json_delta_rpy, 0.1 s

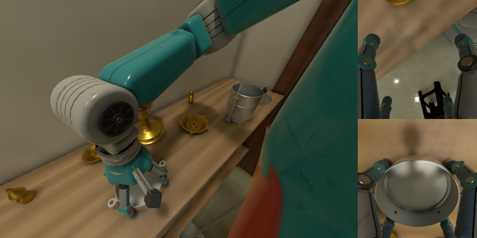R 281 -89 24, 0 -2 -100, 77 63 -1, 103, tips 0 -60 124, 59 0 123, 0 56 124, -57 0 124. L 251 382 167, -1 0 -100, 0 -100 0, 126, tips 0 73 123, 73 0 123, 0 -73 123, -73 0 123. Base. Head -48 41. Camera 133 -63 323, 50 -56 -66, -74 -67 0

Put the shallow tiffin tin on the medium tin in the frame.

{"right": {"position": {"x": 0.0, "y": 0.2, "z": 15.9}, "grip": 0.70}}
